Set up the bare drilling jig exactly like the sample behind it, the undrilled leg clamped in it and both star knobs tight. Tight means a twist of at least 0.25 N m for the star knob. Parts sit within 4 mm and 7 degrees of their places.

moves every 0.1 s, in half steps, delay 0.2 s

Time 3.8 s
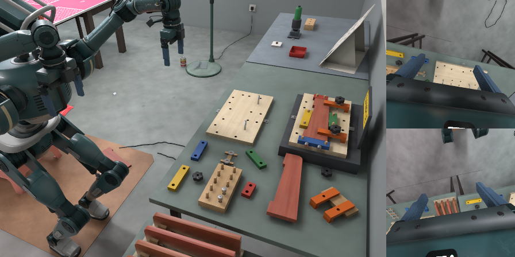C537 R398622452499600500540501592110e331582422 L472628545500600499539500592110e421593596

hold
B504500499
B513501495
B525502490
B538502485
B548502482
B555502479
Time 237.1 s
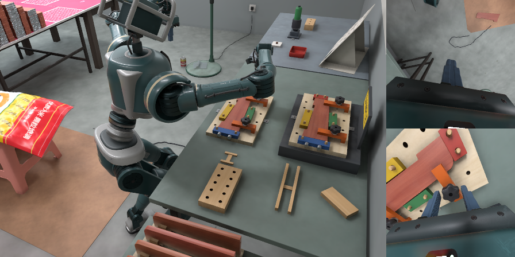C537 R565687566500600499559501581047e550629493 L459652656500600500434500575000e390626657

R500500500500384500500
R500500500500384500500
R500500500500384500500e500500500
R500500500500386500500
R500500500501404499500
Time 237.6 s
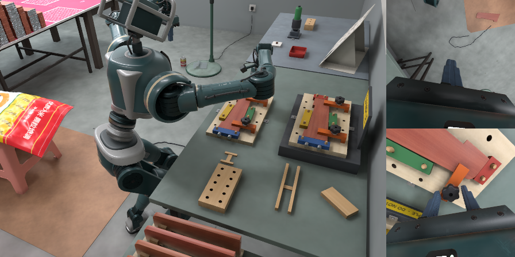C537 R565687566500600499454501589047e551631493 L459652656500600500434500575000e390626657

R500502500500434500460
R500500500500488500460
R500500500500540500460
R501500499500578500490
R501500499500600500490
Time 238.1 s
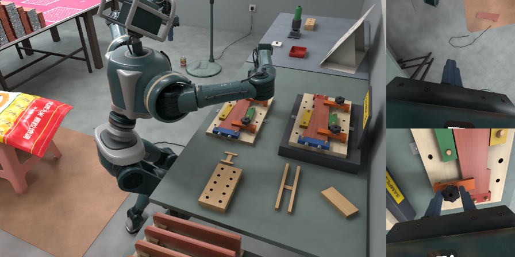C537 R565687566500600499408501540038e551632493 L459652656500600500434500575000e390626657

R501500499500608500490e499488501
R501500499500608500500
R501500499500608500500
R501500499500610500500
R501500499499610501500
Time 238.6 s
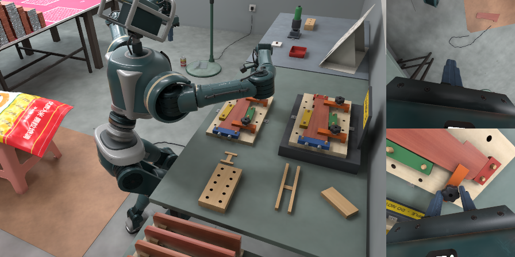C537 R565687566500600499473501596038e550630493 L459652656500600500434500575000e390627657

R501500499499608501500
R501500499500608500500
R501500499500610500500
R501500499499610501500e497486497
R500500497499608501500
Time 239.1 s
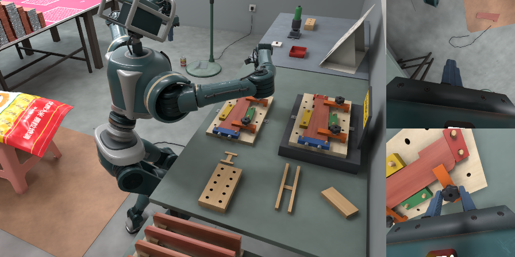C537 R565687566500600499569501572038e550629493 L459652656500600500434500575000e390627657

R500500497499608501500
R500500497499610501500
R500500497499610501500
R500500497499608501500
R500500497501608501500
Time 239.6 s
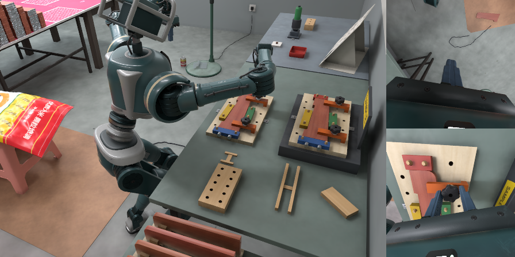C537 R565687566500600499597500477038e550627493 L459652656500600500434500575000e390627657

R500500497501610501500
R499500499500610503500e497486500
R499500499500608503500
R499500499501608501500
R499500499501610501500
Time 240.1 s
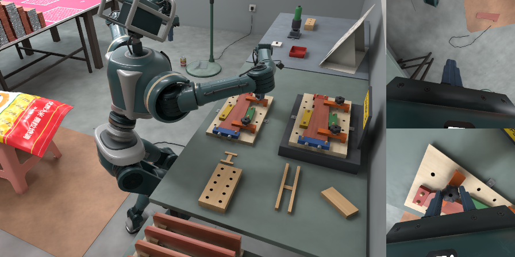C537 R565687566501600499530499405038e550625493 L459652656500600500434500575000e390627657

R499500499501610501500
R500500500501608501500
R500500500501608501500
R500500500500606500500
R500500500500588500500
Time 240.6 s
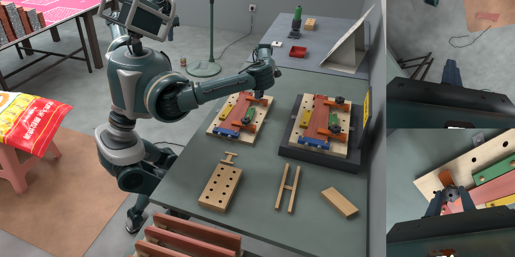C537 R565687566501600499433500426038e549622494 L459652656500600500434500575000e390627657

R500500500500564500500e496486502
R500500500500536500500
hold
hold
R500500500500472500510
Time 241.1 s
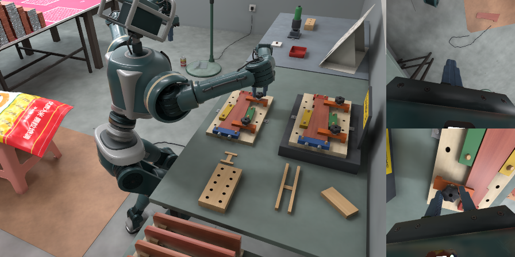C537 R565687566501600499401500487038e548620494 L459652656500600500434500575000e390627657

R500500500500442500509
R500500500500416500500
R500500500500394500500
R500500500500386500500
R500500500501384499500
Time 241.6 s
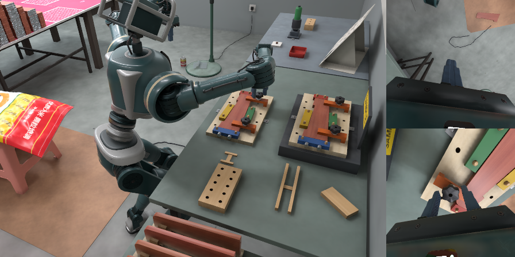C537 R565687566500600499413500451048e549621494 L459652656500600500434500575000e390627657

R500500500501384499500
R500500500500384500500e501506499
R500500500500384500500
R500500500500382500500
R500500500500382500500
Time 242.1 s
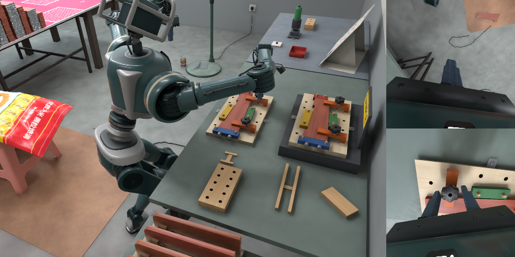C537 R565687566500600500504500400047e550624493 L459652656500600500434500575000e390626657

R500500500500384500500
R500500500501384499500
R500500500501384499500e500500500
R500500500500384500500
R500500500500384500500
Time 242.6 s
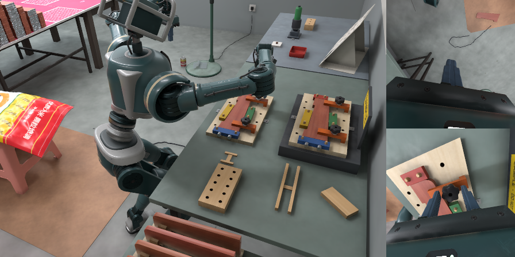C537 R565687566500600500592500460047e550627493 L459652656500600500434500575000e390626657

R500500500500384500500
R500500500500384500500
R500500500500384500500
R500500500500384500500
R500500500501382499500e500498500
